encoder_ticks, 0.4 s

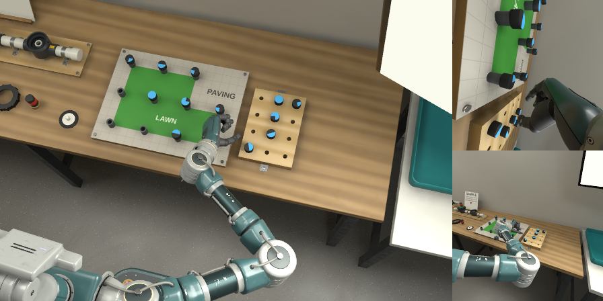R joints 54 53 -68 112 8 -67 10, 616 -232 92, 50 -64 -59, 79 61 1, 21, tips 15 22 124, 15 72 126, 6 44 74, -10 40 66, -22 40 60. Torso joints 646. Base. Camera 85 -434 1489, 31 14 -94, 24 -97 -6
2657,2654,1279,3327,2140,1281,2164,21,15,22,124,15,72,126,6,44,74,-10,40,66,-22,40,60,646,0,0,2048

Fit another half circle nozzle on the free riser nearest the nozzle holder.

2594,2736,1290,3358,2106,1309,2220,21,14,22,124,15,71,126,6,44,73,-10,40,66,-21,40,60,646,0,0,2048
